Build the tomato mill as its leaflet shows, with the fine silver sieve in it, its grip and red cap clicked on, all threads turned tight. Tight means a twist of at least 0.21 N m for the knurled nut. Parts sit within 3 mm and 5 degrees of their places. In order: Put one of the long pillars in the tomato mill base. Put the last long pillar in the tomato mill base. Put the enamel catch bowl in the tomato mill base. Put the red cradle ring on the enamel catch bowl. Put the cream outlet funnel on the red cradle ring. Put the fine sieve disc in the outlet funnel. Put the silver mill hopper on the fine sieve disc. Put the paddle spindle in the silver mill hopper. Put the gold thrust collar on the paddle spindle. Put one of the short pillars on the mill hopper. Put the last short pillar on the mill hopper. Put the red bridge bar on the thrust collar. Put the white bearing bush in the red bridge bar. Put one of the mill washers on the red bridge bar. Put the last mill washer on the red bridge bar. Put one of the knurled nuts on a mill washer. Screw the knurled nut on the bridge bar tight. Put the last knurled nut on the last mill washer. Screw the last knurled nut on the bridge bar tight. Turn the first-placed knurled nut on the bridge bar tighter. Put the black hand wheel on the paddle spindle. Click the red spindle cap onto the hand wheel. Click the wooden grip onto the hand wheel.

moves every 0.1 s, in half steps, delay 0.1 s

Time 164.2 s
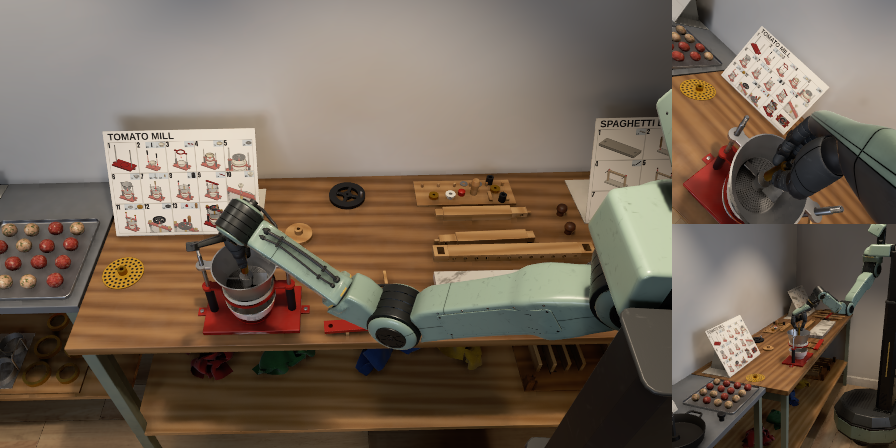C545 R441734458500600500481500598007t520541649i531566649m509568649r486551568e524713401

R500510500t501508498i499496499m499495498
hold
hold
Rt501506498i499496498m500496498
Rt500502500i500499500m500499500
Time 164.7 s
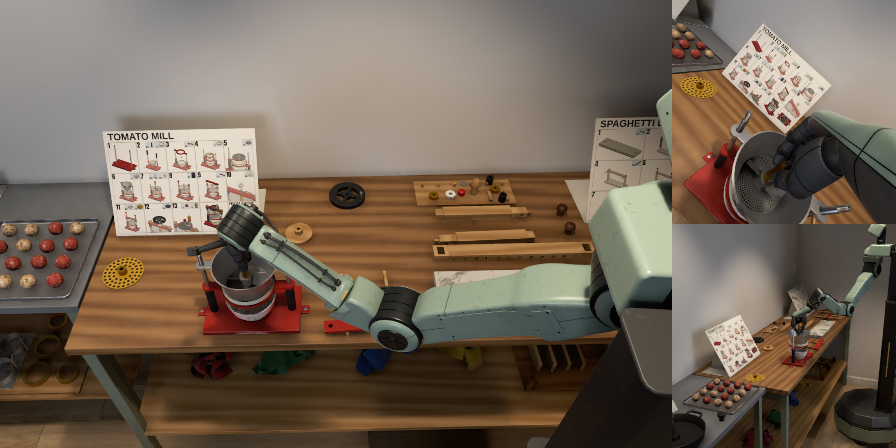C545 R441735458500600500481500598007t520541649i531567650m508568649r486551568e524713401

Rt500499500i500501500m500501500
hold
Ri500501500m500501500
Rt500499500i500501500m500501500
Rt500497500i500503500m500503500
Rt500494500i500509500m500508500r500499503
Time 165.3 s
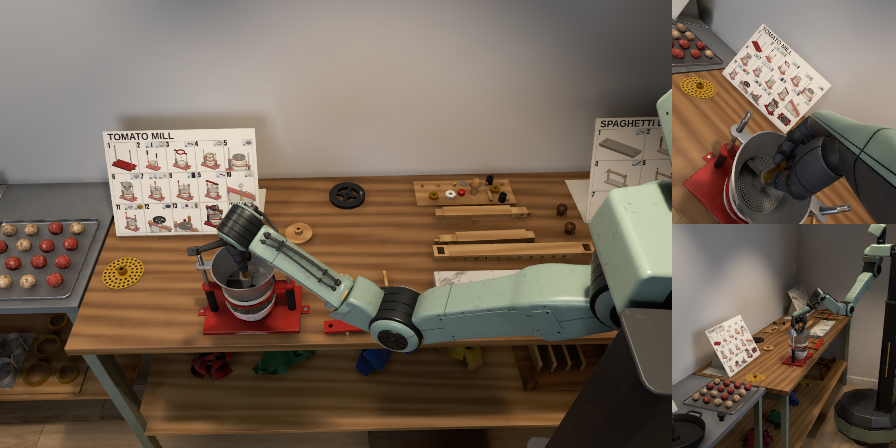C545 R441735458500600500481500598011t520539649i531569650m508570650r486551568e524713401

Rt500492500i500512500m500511500r501498507
Rt500490500i500513500m500512500r501497508
Rr501498508
Rt500496499
Rr500500503
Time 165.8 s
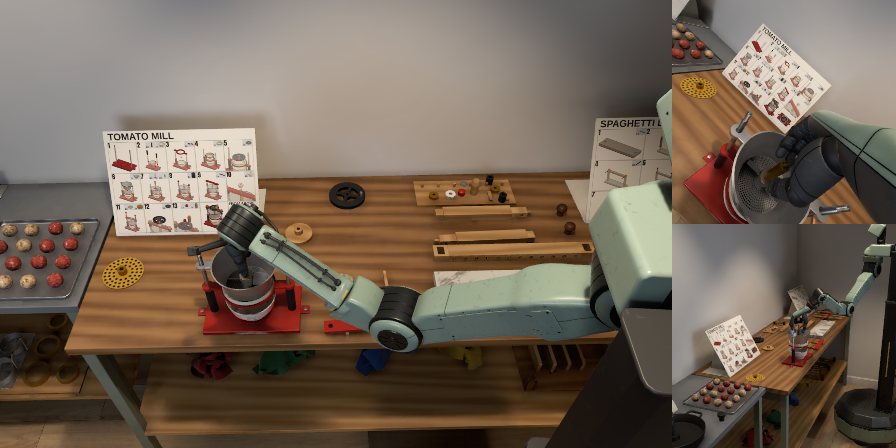C545 R441735458500600500481500598037t519528649i531584650m508584650r487548577e524713401

Rr500500502
hold
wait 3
R500502500
hold
hold
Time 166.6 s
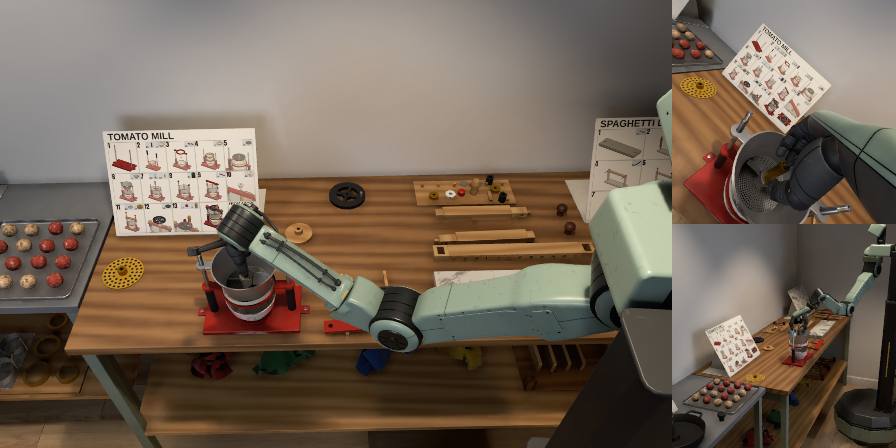C545 R441736458500600500481500598038t520527648i531584650m508584650r487548580e524713401

hold
R500476500t500499501i500501500m500501500
R500450500
R500436500
R502436501
R502432501
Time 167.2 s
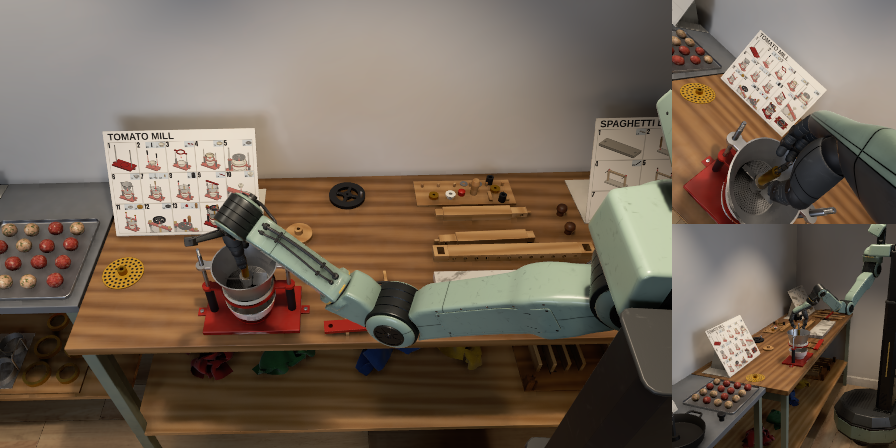C545 R440725458500600500481500598040t519526649i531585650m508585650r487548580e521708402

R509436504
R540466523500506500500
R572502542500510500500
R587522550500512500500
R593526553499514497500
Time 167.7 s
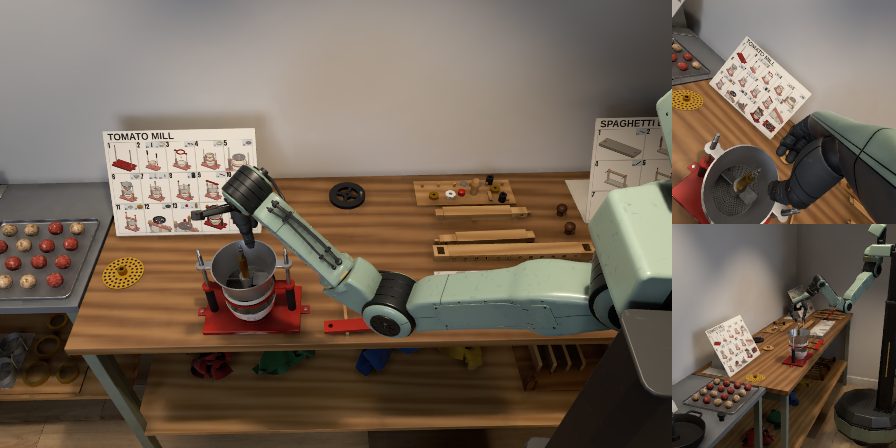C545 R449715462499600501485499599040t519526649i531585650m508585650r487548580e522709405

R593526553499514497500
R592526550501512498500
R592528550501512498500
R593526553500514500500
R593526553498514499500
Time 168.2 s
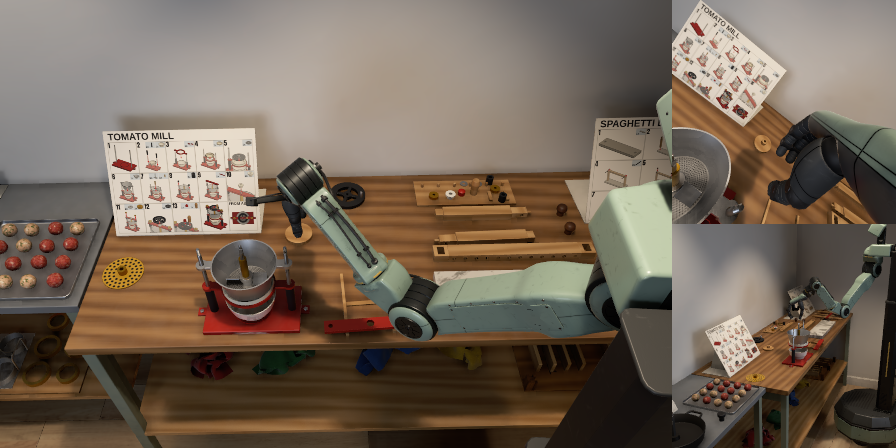C545 R477723478500600501499499600040t519526649i531585650m508585650r487548580e539723413

R591526552499514497500
R589526551501514498500
R589526551501512498500
R592526550501512498500
R592526550500514500500
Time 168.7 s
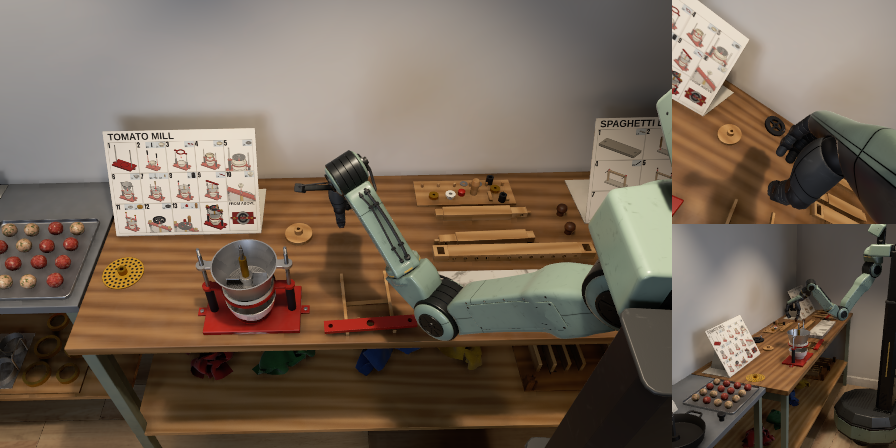C545 R503731492500600500511500599040t519526649i531585650m508585650r487548580e553730418

R591524552500514500500
R591526552501512498500
R591526552501512498500
R589526551500514500500
R590528549500514500500
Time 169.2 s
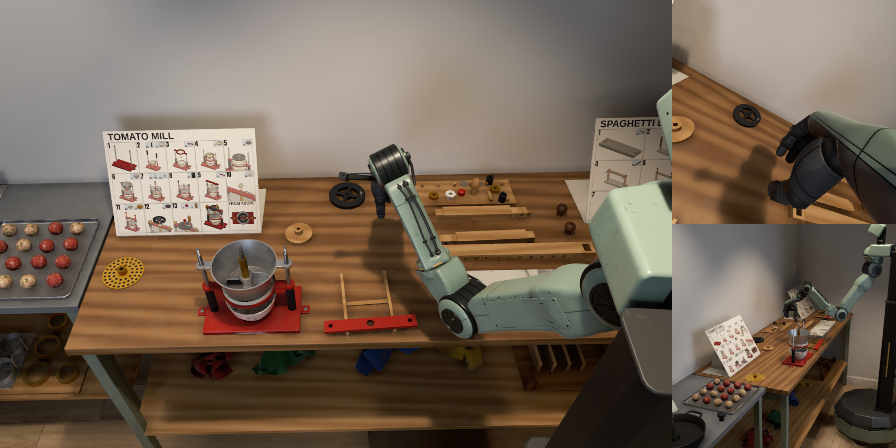C545 R529738507500600500524500597040t519526649i531585650m508585650r487548580e566734422

R592530550503512499500
R590530549503512499500
R589528551501514498500
R589528551501514498500
R590530549502512501500
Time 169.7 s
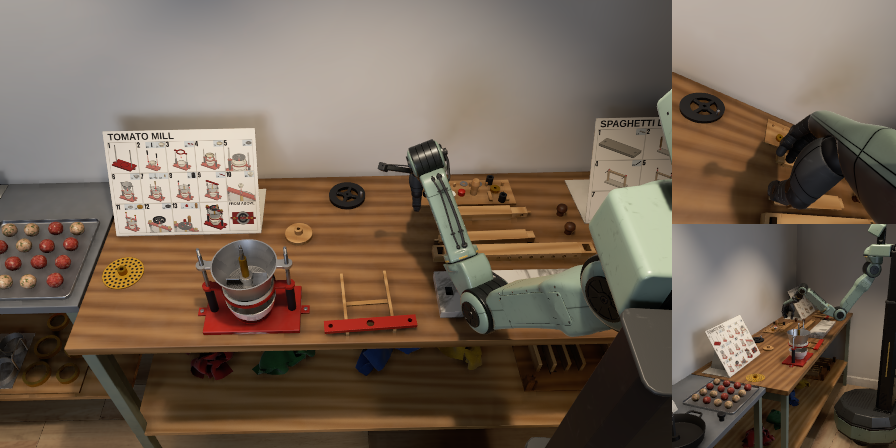C545 R554746521500600499536501593040t519526649i531585650m508585650r487548580e578736426

R590530549502512501500
R590530549501514498500
R589530551501514498500
R589530551503512499500
R589528551503512499500
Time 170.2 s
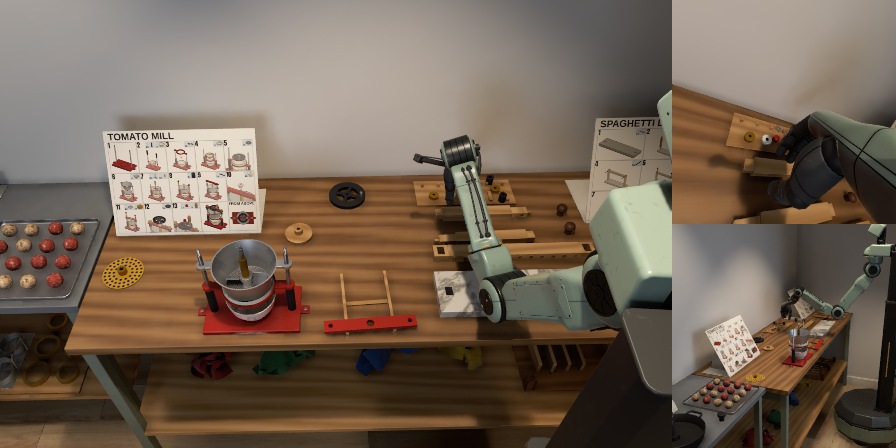C545 R580755534500600499547501588040t519526649i531585650m508585650r487548580e588734431

R589528551502512501500
R589528551502514501500
R589530551503514499500
R587530550503512499500
R584526549503512499500
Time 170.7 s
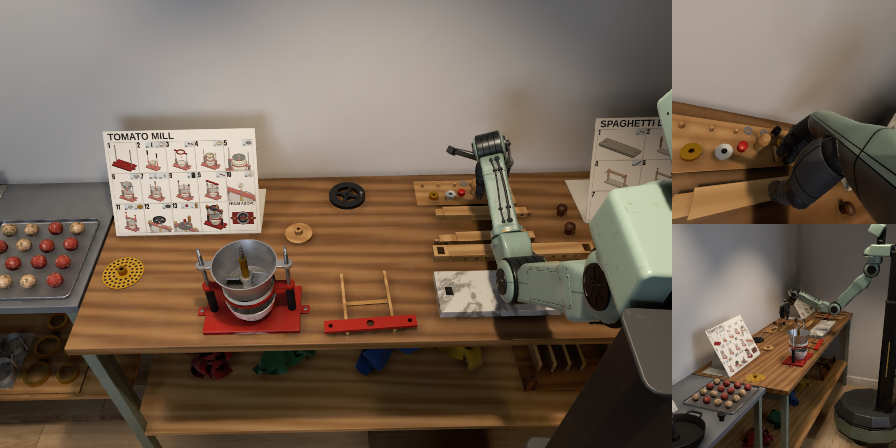C545 R605764548500600499557501582040t519526649i531585650m508585650r487548580e598728440

R566520540503510499500
R545514527503506499500
R523506513
R507500505503502499500
hold
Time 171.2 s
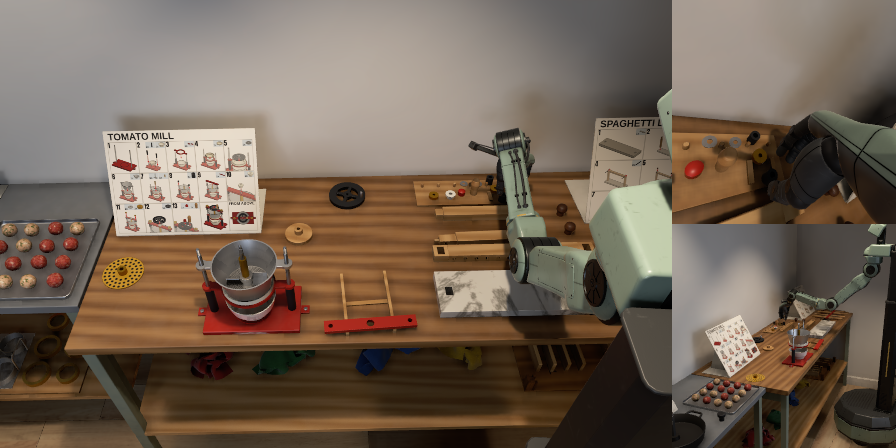C545 R619768556500600500563501578040t519526649i531585650m508585650r487548580e602724445

hold
hold
R500508500500510500500
R500516500500518500500
R499528502500512500500
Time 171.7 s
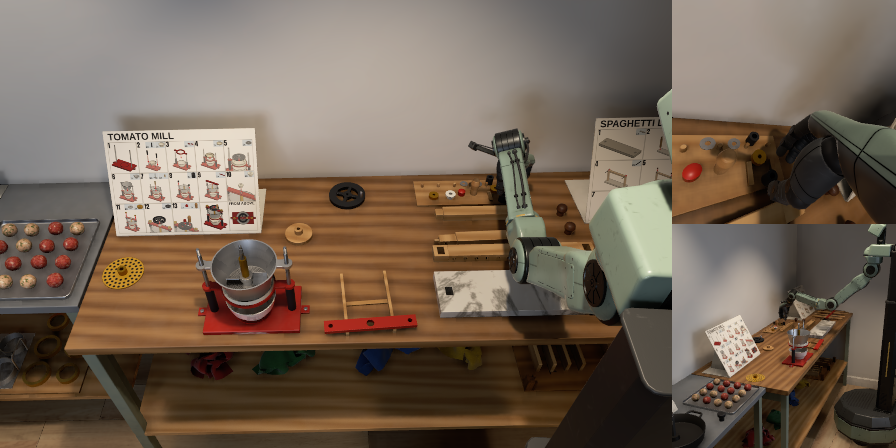C545 R619769556500600500565500576040t519526649i531585650m508585650r487548580e602724445

R500538500
R500534500
R500520500
R500508500
hold
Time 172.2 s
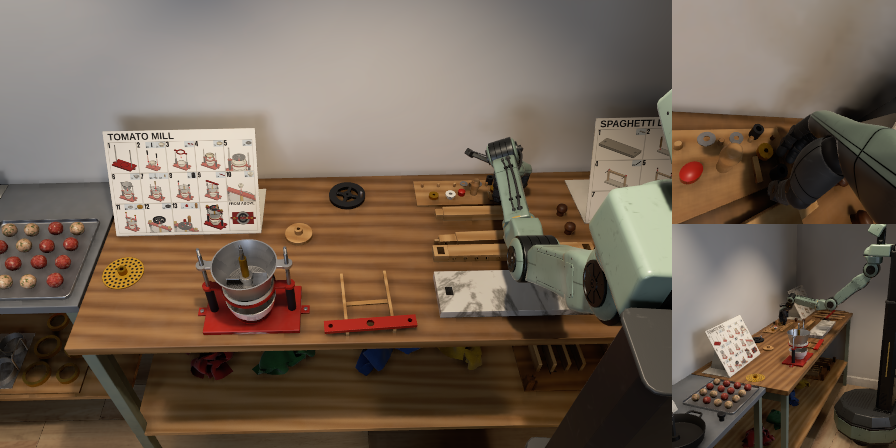C545 R619777556500600500569500572040t519526649i531585650m508585650r487548580e601723445

hold
Rt500503500i500498500m500498500
Rt500507500i500495500m500495500
hold
Rt500506500i500495500m500495500
Rt500505500i500495500m500495500
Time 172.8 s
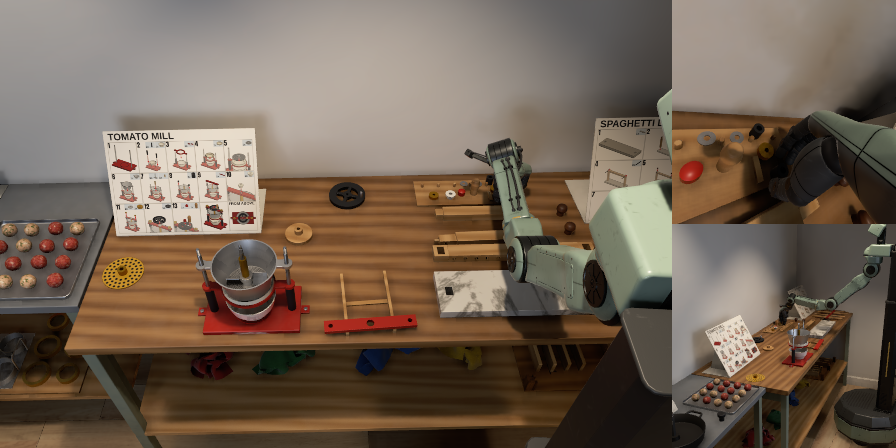C545 R619777556500600500569500572029t520533649i531581650m508581650r487548580e601723445

Rt500505500i500495500m500495500
Rt500505500i500495500m500495500
Rt500505500i500495500m500495500
Rt500506500i500495500m500495500
Rt500500499i500494500m500498500
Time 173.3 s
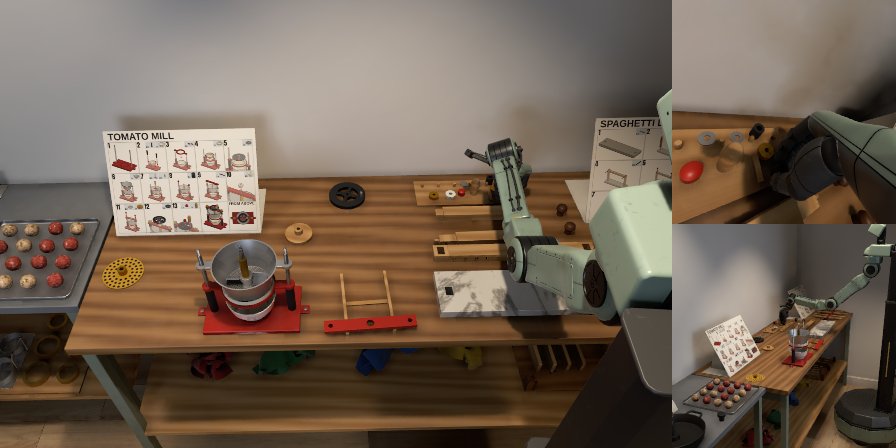C545 R619777556500600500569500572016t520539649i531573650m508574650r487548580e601723445

Ri500494500m500500499
Ri499494500
Rt500506499i499499499m500498499
Rt501511498i499499499m500496499r500501498
R499498497t501510498i500500499r500500496
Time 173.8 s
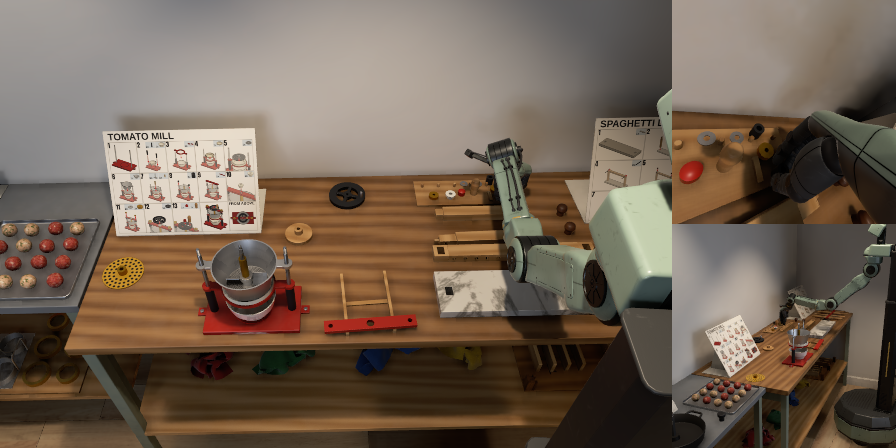C545 R619777556500600500569500572013t520538649i531568650m508573650r487548580e601723445

R493482495i500498499m500496499
R480464490500496500500t500508498i499497499m500495498r500500496
R451456476498490499500m500494498r500500497
R424456463498484499500t500508498r500500497
R413456458500482500500t500509498i499496499m499493498r500500497
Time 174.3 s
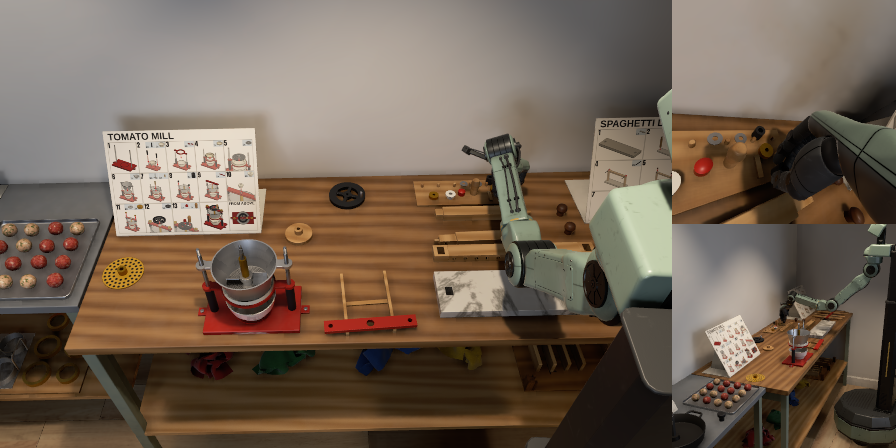C545 R611769552500600500565500576012t520541649i530569650m509574650r487548574e597728441

R411456458500480500500t500511497r500501497
R411458458498480499500m499493497r500501497
R412458456497482501500r500501497
R411456458497482501500
R411458458497480501500t499510497r499501498
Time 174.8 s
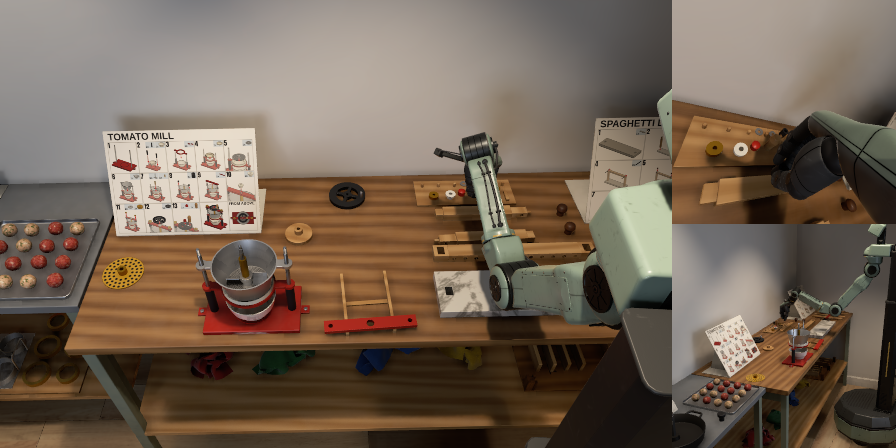C545 R587757541500600501551499586011t520541649i530568650m508573650r487550569e588733433

R411458458497480501500
R412456456497482501500
R412456456498482499500i500497499r500502499
R411456458498480499500
R411456458497480501500
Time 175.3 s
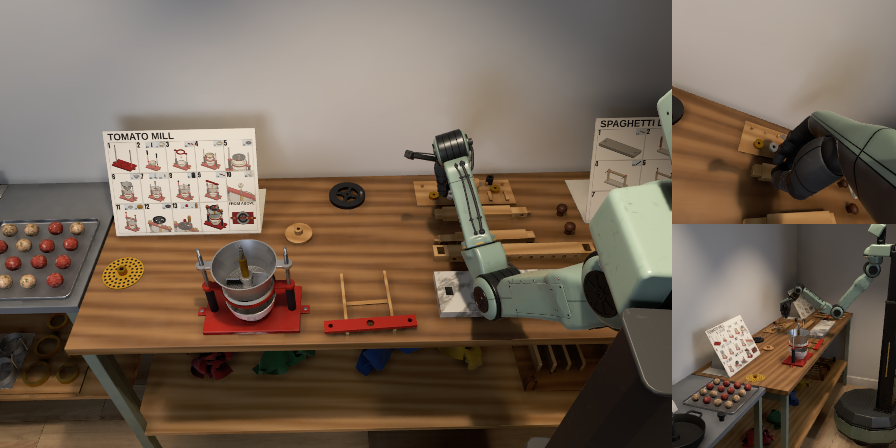C545 R563745529501600501534499594010t520541649i531568650m508573650r486551567e579733430

R411456458499482502500
R411456458499482502500
R411456458497480501500
R411456458498480499500
R411456458500482500500
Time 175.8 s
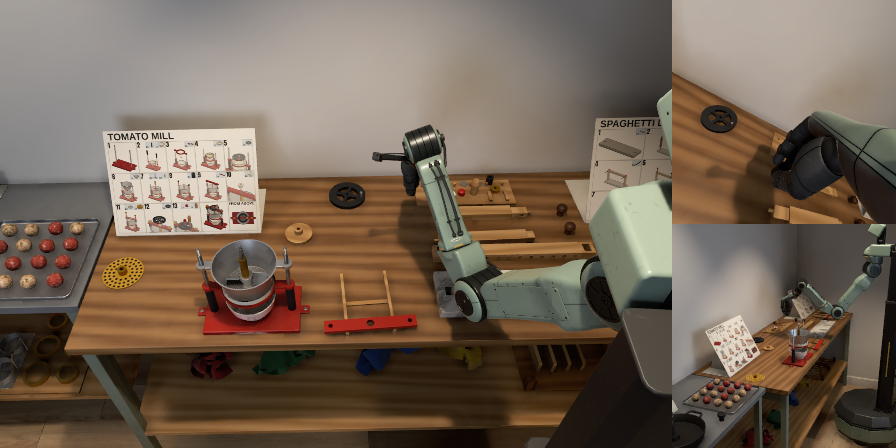C545 R538733517501600500516499599010t520541649i531568650m508573650r486552567e568730429

R412456456499482502500
R412456456497480501500
R413456458497480501500
R413456458499482502500
R416460453500482500500
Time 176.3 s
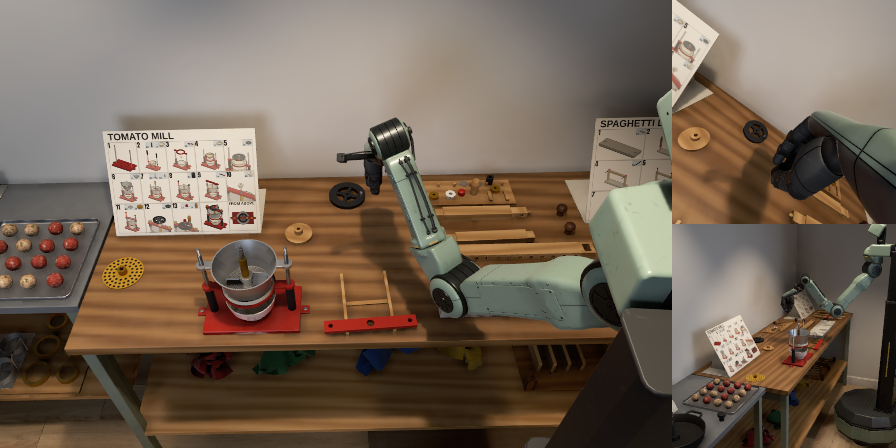C545 R513720505500600500498500600010t520541649i531568650m508573650r486552567e554724428

R419466450500482500500
R422472443499482502500t498509497i499498499m500492496
R427480436499480502500
R432488427500480500500
R435496420498480499500
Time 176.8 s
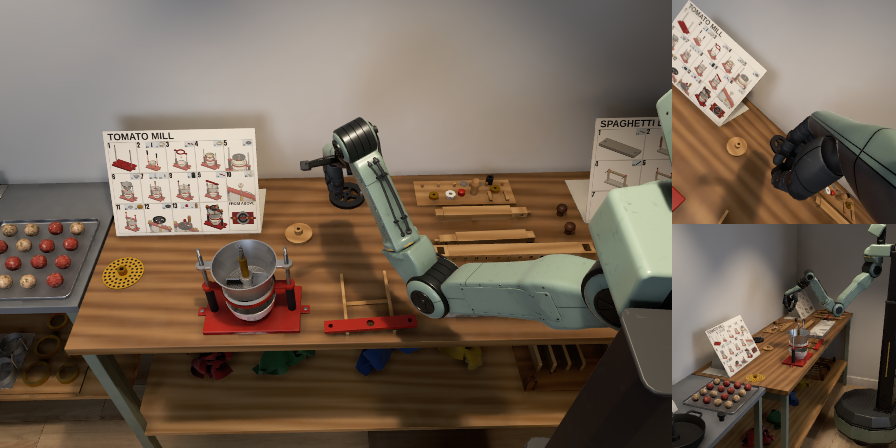C545 R491712489500600501480499598010t519540649i530567649m508573649r486552567e543720421

R437502416497480501500
R438504414499482502500
R439504415500482500500
R442504418500482500500
R455504434499486502500
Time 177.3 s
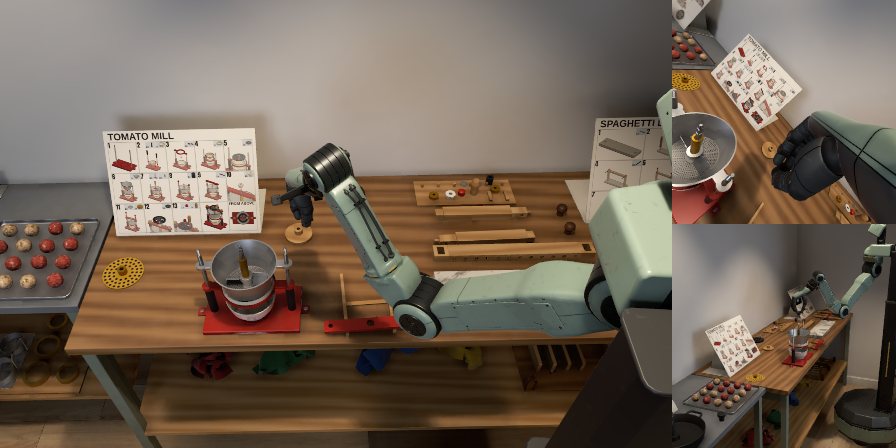C545 R473713466501600501463500593011t519540649i530567649m508573649r486552567e536721409

R470502456497490501500
R485502479
R496500494500498500500
hold
R500500500i500499500
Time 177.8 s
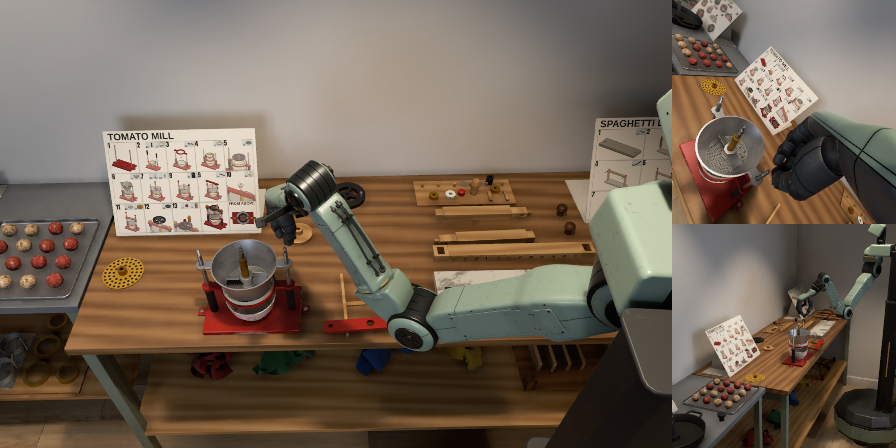C545 R467714457500600501457500590011t519540649i530567649m508573649r486552567e534721406

hold
R500500500
Rt499508498i500500499m500493497
Rt499507499i500501500m500494498
Rr500499501
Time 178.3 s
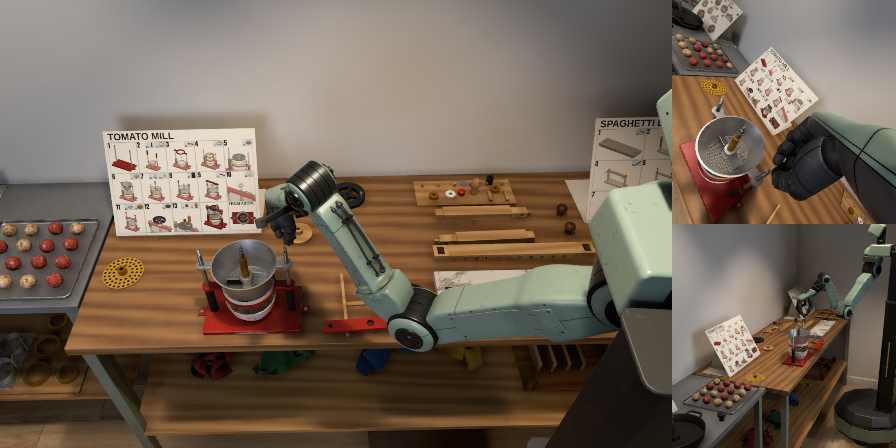C545 R467714457500600500457500590011t519540649i531568649m508573649r486552567e534721406

Rt499507498
hold
hold
R494512500
R487524499
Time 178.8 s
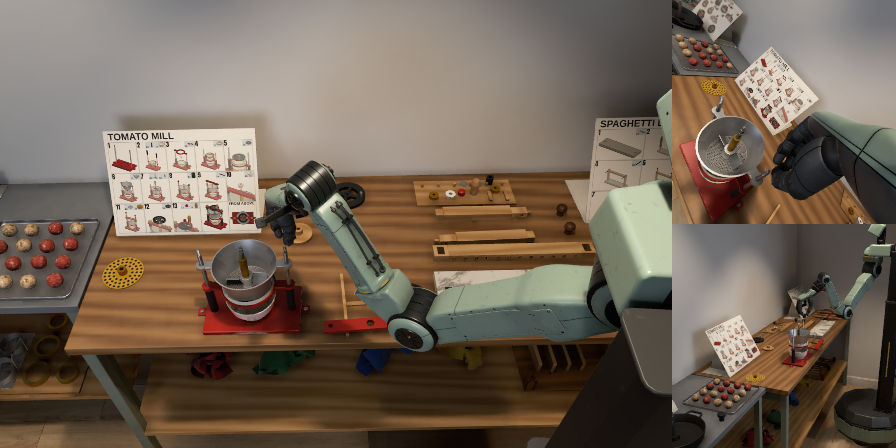C545 R467714457500600501457500590012t519540649i531569650m508573650r486551568e534722406

R489526500
R494520500
R498514499
R500510500
R500506500
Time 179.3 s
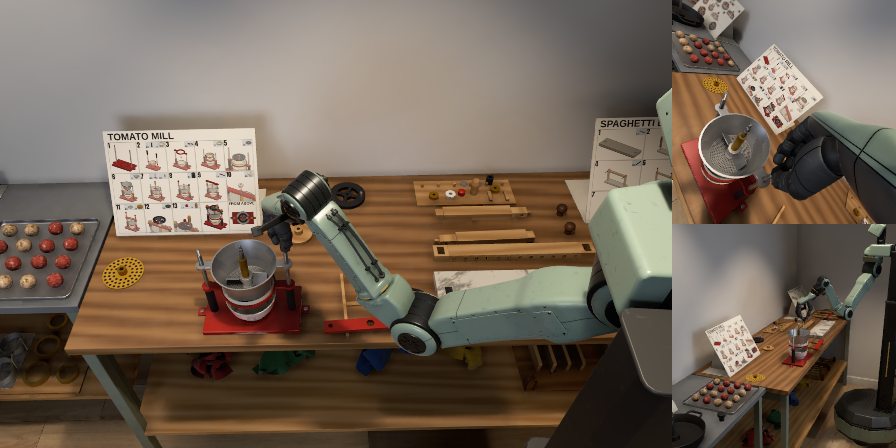C545 R465720457500600500457500590011t519540649i531569650m508573650r486551568e536724405

hold
hold
hold
R501512498
R501524498
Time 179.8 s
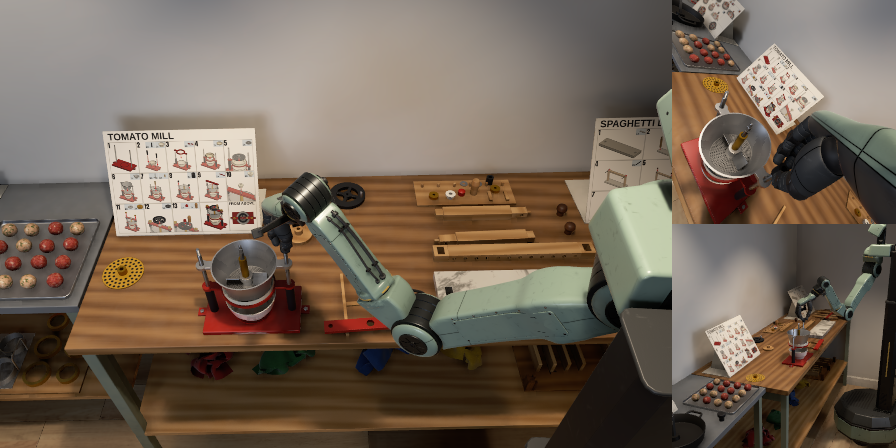C545 R465721457500600500457500590012t519540649i531569650m508573650r486551568e536724404

R501526498
R500524500
R500534500
R500540500t500509498i500498500m500493498
R501532498i500498499m500492497
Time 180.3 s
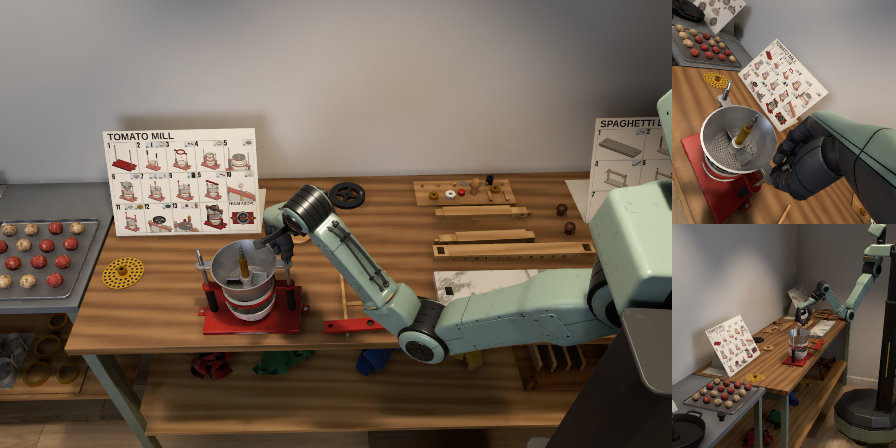C545 R465730457500600500457500590012t519540649i531569650m508573650r486551568e540728403

R503520499t500508498m500493497r500501499
R501508498t499507498i500499499
Rt499508498
R501502498i499498500
Rt499509497m499492497
Rt499507498m500494498
Rt500502499i500500499m500498499
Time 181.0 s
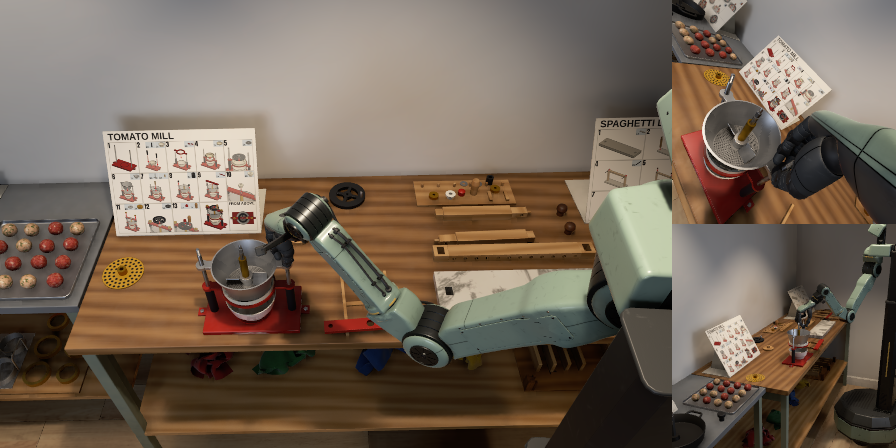C545 R465732457500600501457500590013t520540649i531569649m508575650r486552567e541729402

Rt500499500m501500500
Rt500499500i501501500m500501500
Rt500499500i500501500
Rt500499500i500502500m500501500
Rt500496500i500504500m500502500
Rt500493500i500509500m500507500r500498503
Rt500490500i500512500m500511499r500499506
Rt500490500i500512500m500511500r500499506
Rm500505500r500499507
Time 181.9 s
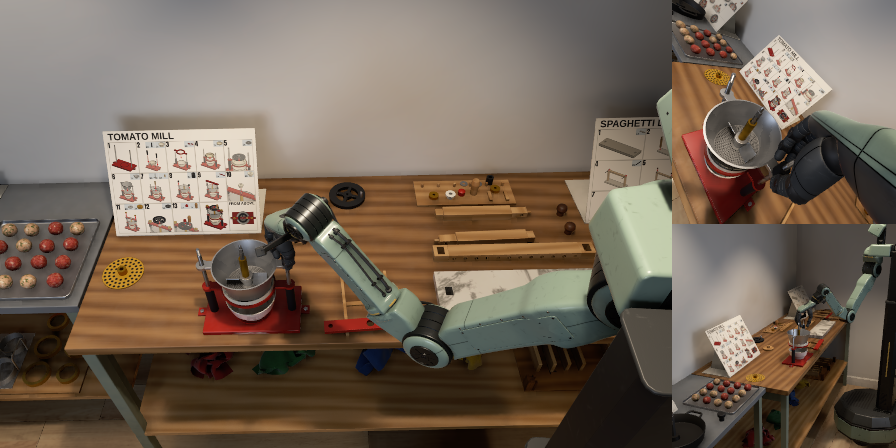C545 R465732457500600500457500590031t520532649i531580649m508584649r486551571e541729402

Rm500500501r500499506
Rm500498500r500498505
Rr500499503
hold
hold
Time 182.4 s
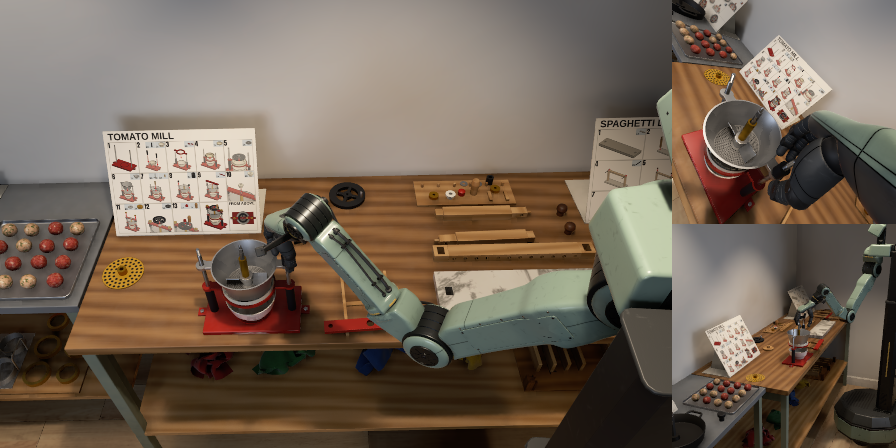C545 R465732457500600500457500590040t520527649i531586649m508586650r486549579e541729402

R500476500t500501500m500499500r500500501
R502452501t500502500
R510446508500502500500t500506499i499499500m500498499r500500499
R521456517500504500500t500501500m500499500r501500500
R547472538499510502500t500502500m500499500
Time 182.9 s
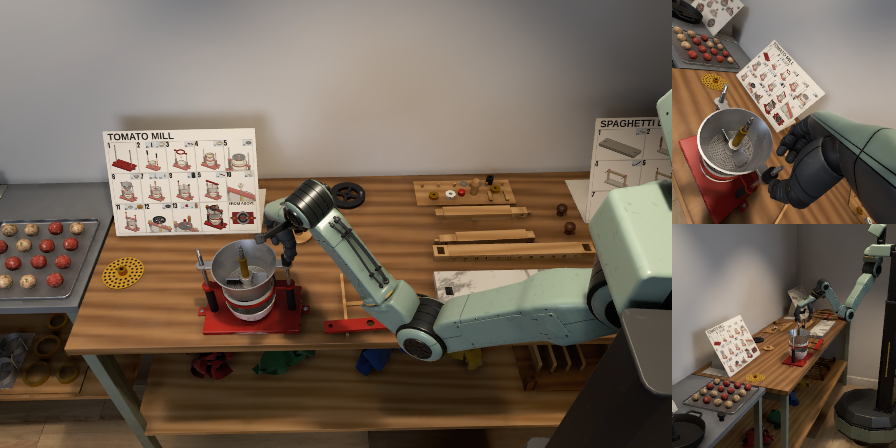C545 R466723458500600501458499591036t520530648i531585649m508585649r486549579e538726404

R573490560499516502500t500498501i500500501r500500501
R584498569499518502500t500498500i500499500
R586498569499520502500
R585498567500520500500i500499500
R585498567500520500500
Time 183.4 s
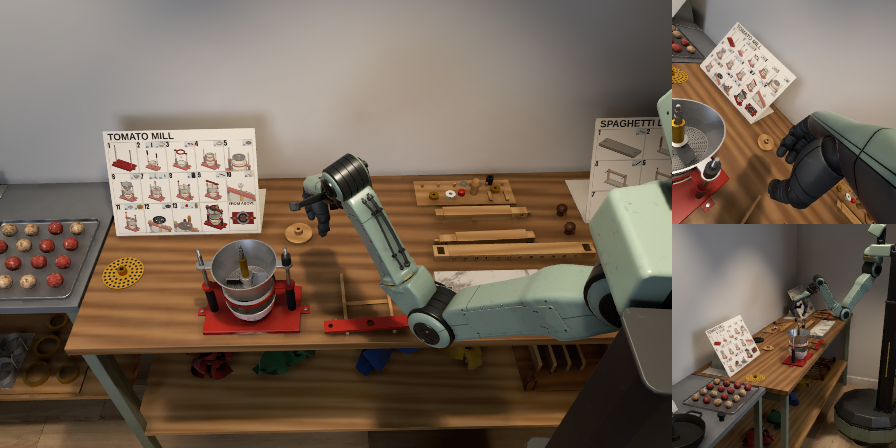C545 R487720475498600500473499596037t520528649i530584650m508584649r486549580e545728412

R584498569502520501500
R586498569502518501500
R586498569499518502500
R584498569499520502500
R583498568502520501500
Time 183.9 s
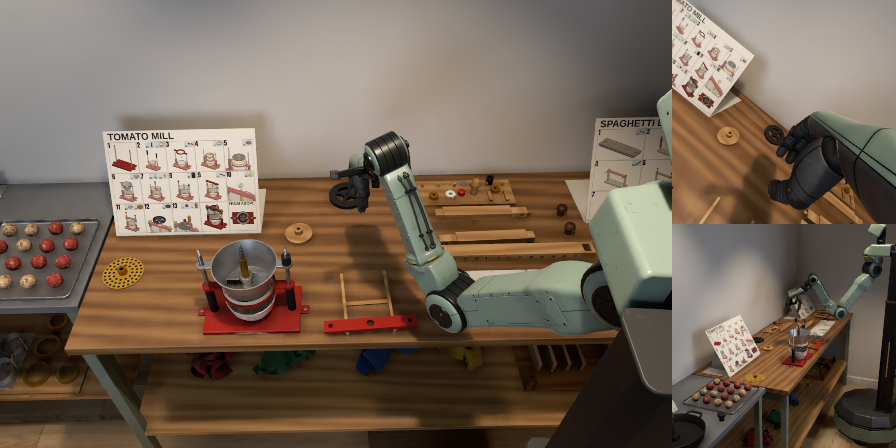C545 R513720496496600501493499600037t520528648i530584650m508584649r486549580e558729424

R583498566502520501500
R585500567502520501500
R584502569502518501500
R581512565502518501500
R580520565501518503500
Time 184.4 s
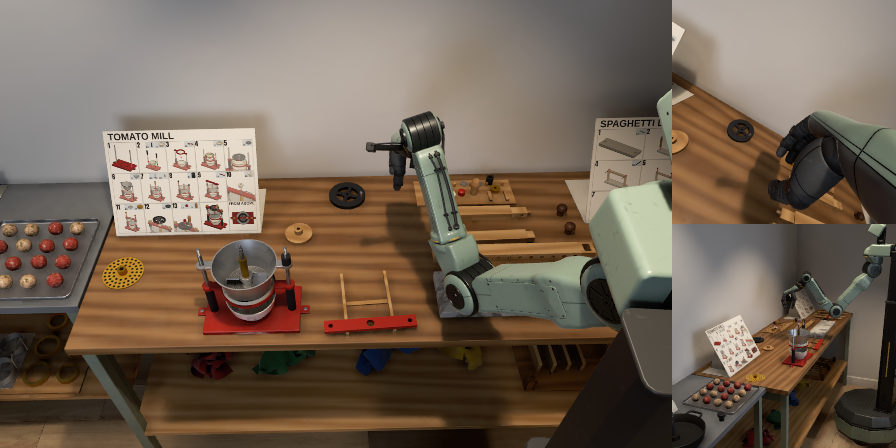C545 R537721515494600502511498599037t520528648i530584650m508584649r486549580e568728432

R578530564501518503500
R579536562502518501500
R577544559502518501500
R575548560502518501500
R575550560502518501500
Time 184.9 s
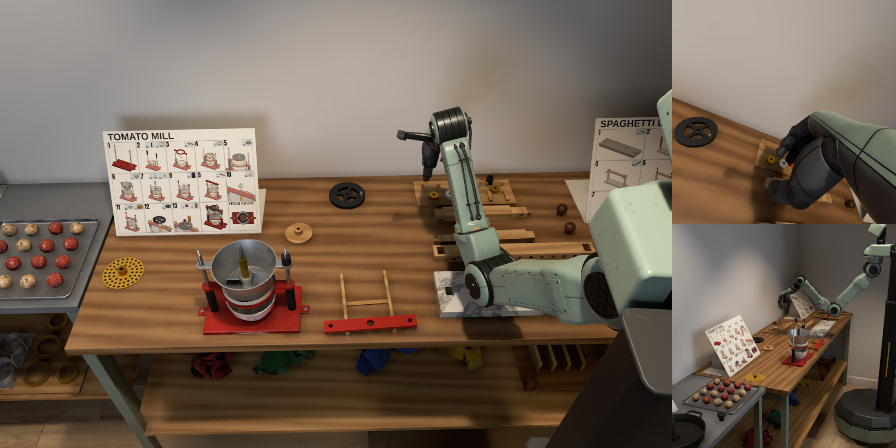C545 R559731532493600503528499596037t520528648i530584650m508584649r486549580e580729436

R575548560502518501500
R575548560502518501500
R575550560502516501500
R575550560504516501500
R575548560504518501500
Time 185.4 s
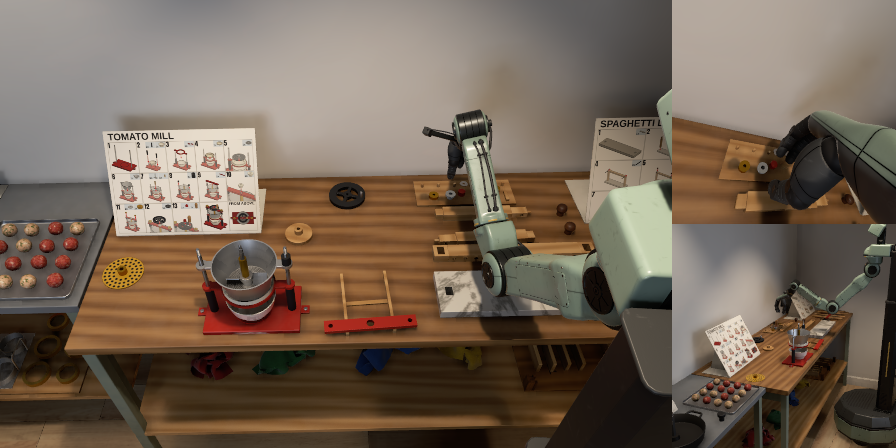C545 R580745549492600504543500590037t520528648i530584650m508584649r486549580e589726441

R575548560502518501500
R575548560502518501500
R575548560504518501500
R573546560504516501500
R563540551504514501500
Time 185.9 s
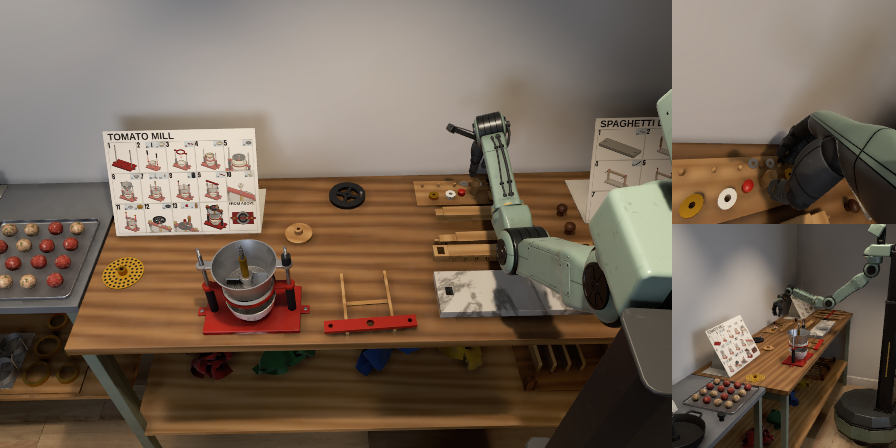C545 R602759566491599505558501582037t520528648i530584650m508584649r486549580e597717451

R554534543503514499500
R546532540503512499500
R535530531503508499500
R521528522502506501500
R511518511
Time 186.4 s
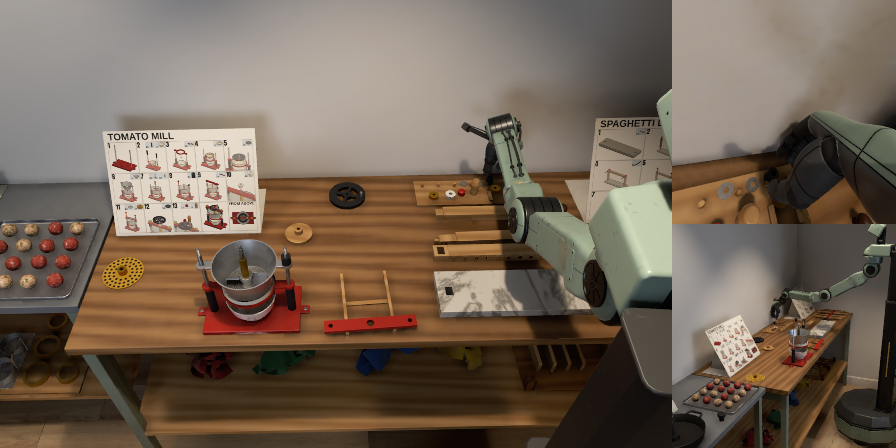C545 R614768575490599507565501576037t520528648i530584650m508584649r486549580e602705460

R503506503
R499500502503500499500
hold
hold
hold
hold
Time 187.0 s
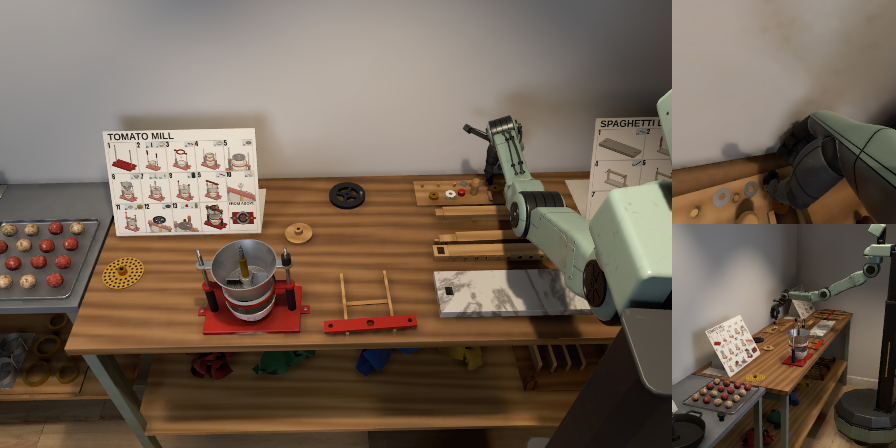C545 R614769576491599508566500575037t520528648i530584650m508584649r486549580e602704460

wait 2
R496522499
R496542499
R497540497
R501526498
R501514498
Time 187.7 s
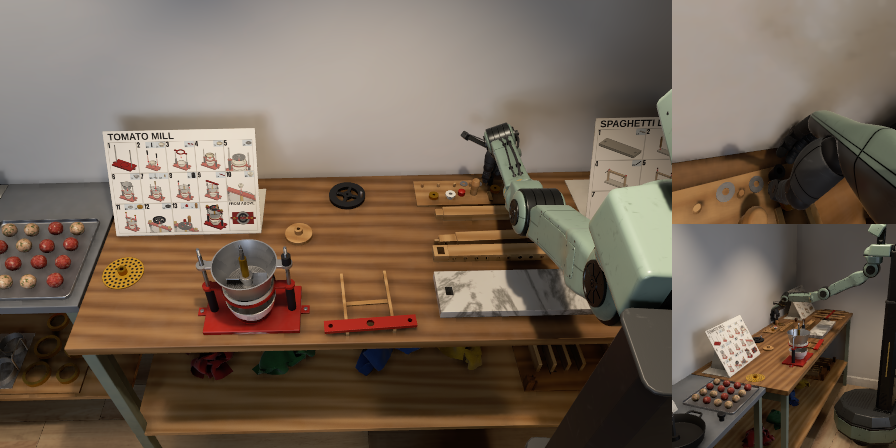C545 R613776576491599508566500575037t520528648i530584650m508584649r486549580e601703461

hold
hold
Rt500501500i500498500m500499500
Rt500504500i500495500m500496500
Ri500495500
Rt500504500i500495500m500496500
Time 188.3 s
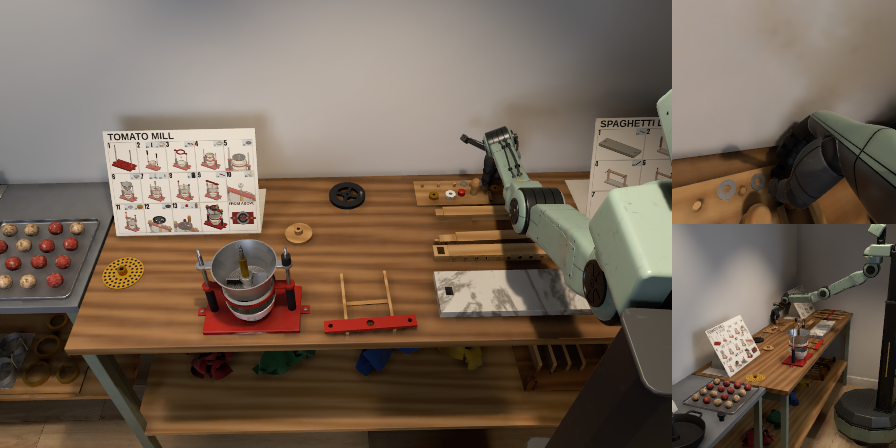C545 R614777576491599508566500575031t520531648i530580650m508581649r486549580e601703461

Rt500504500i500495500m500496500
Ri500495500m500496500
Rt500504500i500495500m500496500
Rt500504500i500494500m500496500
Ri500494500m500496500
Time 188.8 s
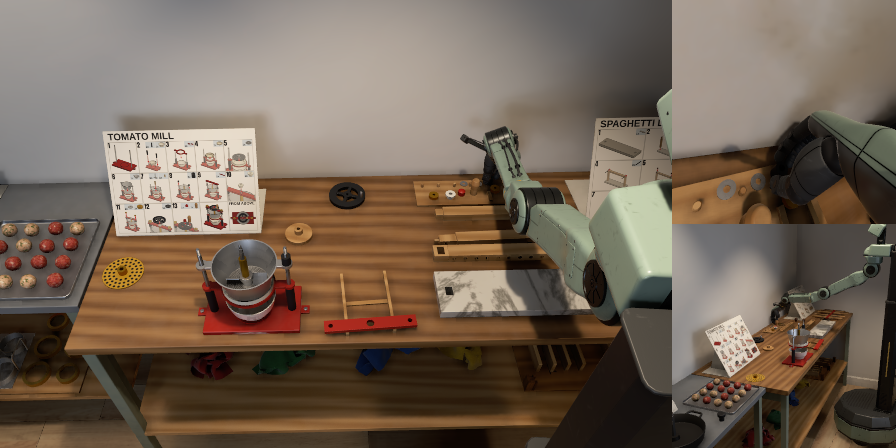C545 R614777576491599508566500575019t520536649i530573650m508575650r486549580e601703461

Rt499504500i500494499m500496500
Rt499499500i500500499m500496500
Rm500496500
Rt500499500m500499500
Rt501506499i500496499r500500499
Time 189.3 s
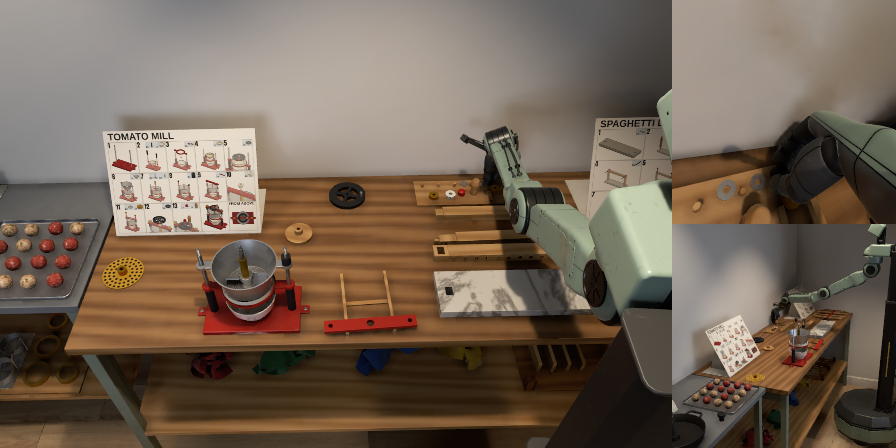C545 R614777576491599508566500575017t519536649i531572650m508571650r486549580e601703461

Rt501508498i499495499m500499499r500500496
Rt500506499
R500496500t500506499m500498499r500500496
R500474500t500506499i499495499m500497499r500500497
R498452499t501507498r500500497
